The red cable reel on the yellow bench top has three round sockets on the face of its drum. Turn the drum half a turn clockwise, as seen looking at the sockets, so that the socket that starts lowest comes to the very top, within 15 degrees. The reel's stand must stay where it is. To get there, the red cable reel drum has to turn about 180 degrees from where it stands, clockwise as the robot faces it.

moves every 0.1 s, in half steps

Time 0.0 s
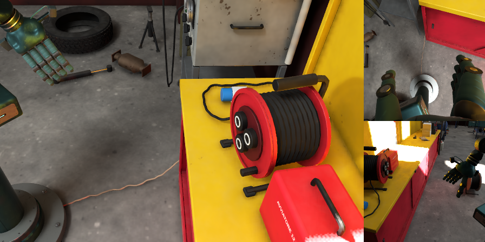C544 R411638454540588526541508409126t500424645i535574647m512574647r488574647l465574647

hold
R508504493t500503500i500496500m500496500r500496500l500496500
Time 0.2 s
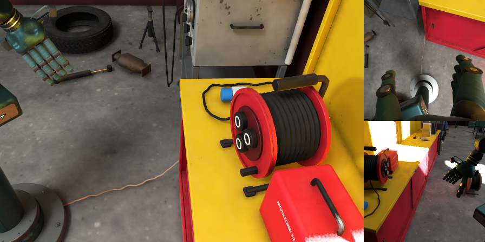C544 R411638453540588526542508409126t500424645i535573647m512573647r488573647l465573647

R522508484499498498500t500507500i500493500m500493500r500493500l500493500
R543514470499496496500t500510500i500491500m500491500r500491500l500491500
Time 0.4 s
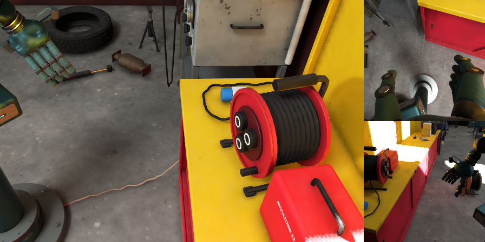C544 R414639451540588526542507410121t500429645i535568647m512568647r488568647l465568647

R563520455497494492500t500510499i500490499m500490499r500490499l500490499
R582528442497494491500t500509499i500490499m500490499r500490499l500490499
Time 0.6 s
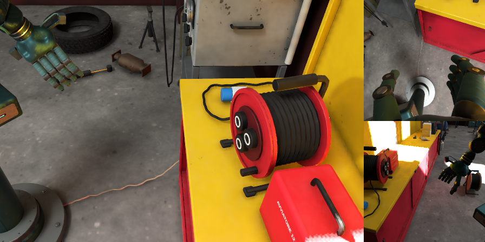C544 R421641446542587526545505411108t500435645i535561647m512561647r488561647l465561647

R593532434497490486500t500508500i500490500m500490500r500490500l500490500
R600534429497488484500t500507499i500490500m500490500r500490500l500490500
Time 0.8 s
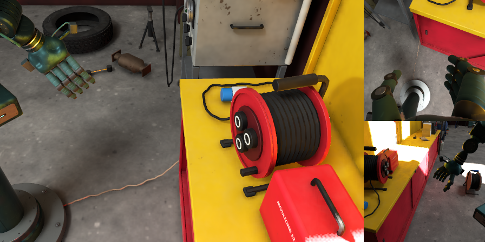C544 R431645440545585527548502412099t500439645i535555647m512555647r488555647l465555647

R600534427496486482500t500507499i500489500m500489500r500489500l500489500
R602536429493486479500t500507499i500488500m500488500r500488500l500488500
